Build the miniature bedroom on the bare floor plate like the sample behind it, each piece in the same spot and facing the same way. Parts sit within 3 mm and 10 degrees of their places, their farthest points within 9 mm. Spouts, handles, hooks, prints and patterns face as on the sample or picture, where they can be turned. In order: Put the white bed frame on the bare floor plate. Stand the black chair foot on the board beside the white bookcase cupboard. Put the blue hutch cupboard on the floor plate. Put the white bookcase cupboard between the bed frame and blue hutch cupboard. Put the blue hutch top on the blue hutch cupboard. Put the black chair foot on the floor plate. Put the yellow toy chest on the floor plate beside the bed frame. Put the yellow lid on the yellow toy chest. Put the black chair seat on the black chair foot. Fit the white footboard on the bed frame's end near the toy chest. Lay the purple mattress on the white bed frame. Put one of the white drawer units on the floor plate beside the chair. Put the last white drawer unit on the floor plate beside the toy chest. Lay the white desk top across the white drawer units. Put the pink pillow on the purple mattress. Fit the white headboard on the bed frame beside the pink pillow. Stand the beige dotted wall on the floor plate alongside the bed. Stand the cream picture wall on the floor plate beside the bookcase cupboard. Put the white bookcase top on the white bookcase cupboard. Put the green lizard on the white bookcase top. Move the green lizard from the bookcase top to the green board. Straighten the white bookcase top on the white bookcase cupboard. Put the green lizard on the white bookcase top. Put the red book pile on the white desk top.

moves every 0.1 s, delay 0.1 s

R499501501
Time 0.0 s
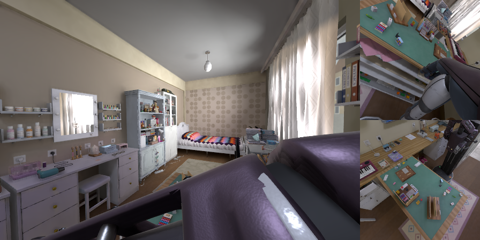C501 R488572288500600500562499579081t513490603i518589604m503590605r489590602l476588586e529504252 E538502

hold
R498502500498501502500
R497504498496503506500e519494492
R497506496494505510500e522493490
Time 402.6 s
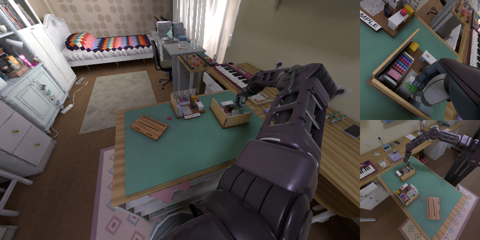C545 R590612382508594468480533592006t512530604i520548605m505549605r491535547l482536543e581534315 E462546

R500505450489502498500
R500511451489502498500
R500519455489502498500
R499530462490502498500
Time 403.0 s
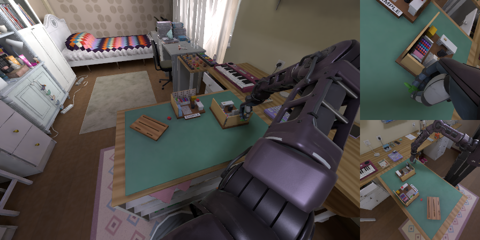C545 R591614363509589456483545588006t512530604i520548605m505549605r491535547l482536543e582525311 E462546

R499538471491501498500e494511511
R499543480493501499500e496522514
R499542489495501499500e498528513
R499535496e499525509
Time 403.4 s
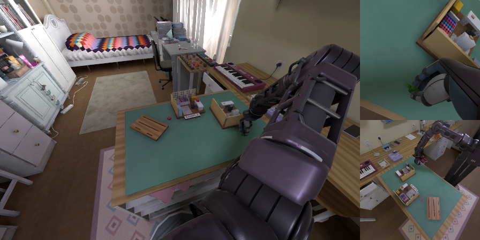C545 R590629350509582444486557581006t512530604i520548605m505549605r491535547l482536543e580530315 E462546

R499527498e501522506
R499515499500500500500
hold
hold
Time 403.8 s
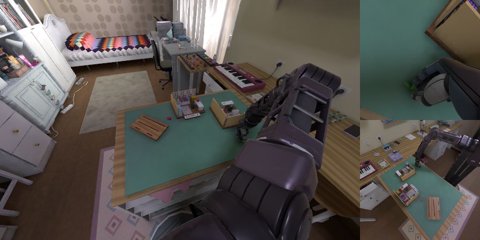C545 R590641349509581442487559580006t512530604i520548605m505549605r491535547l482536543e580539318 E462546

hold
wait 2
R499501501
hold
hold
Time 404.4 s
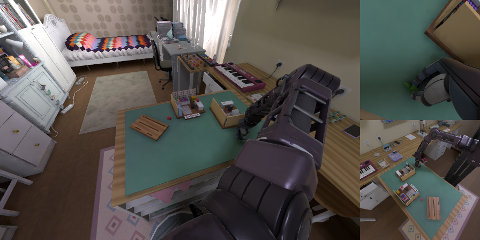C545 R590641349509581442487559580006t512530604i520548605m505549605r491535547l482536543e580539318 E462546

hold
R500503499
R500505499
R499505500
R499504501
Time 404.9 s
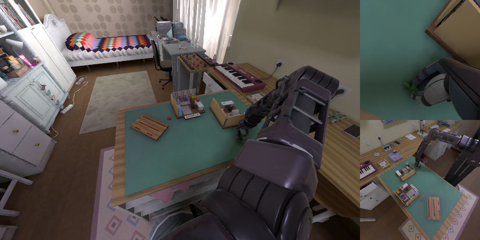C545 R591642349509581442487559580006t512530604i520548605m505549605r491535547l482536543e581540318 E462546

R499502500
hold
hold
R499500501505500500500t501509497i499496498m500498499r500501500
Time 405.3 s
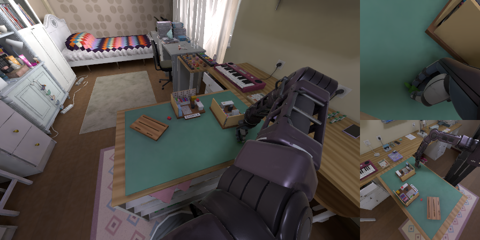C545 R591642349509581442487559580006t512529605i520548605m505548605r491535547l482536543e581541318 E462546

R499499503509500501500t500503500i500498500m500499500
R498499505511500502500t500499500i500501500m500501500r500499500
R498499505511500502500t500497500i500503500m500503500r500499500
R498499505511500502500t500495500i500505500m500505500
